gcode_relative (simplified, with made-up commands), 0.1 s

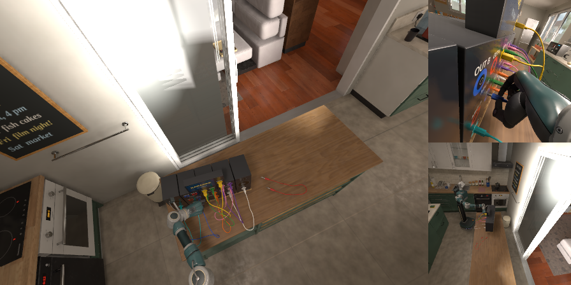R 766 -223 986, 47 -13 -87, 28 -92 28, 2, tips 17 34 107, 18 56 109, 6 46 63, -10 43 56, -22 42 51. Base. Camera 449 -499 2213, 52 14 -84, 4 -99 -14

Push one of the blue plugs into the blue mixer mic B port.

G91 G1 X1.8 Y0.6 Z0.2 A0.2 B-0.1 C-0.3 S0.0
M100 (thumb) 0.7 2.1 -2.5
M100 (index) 1.0 -2.0 -2.5
M100 (base) -0.2 0.1 -0.1
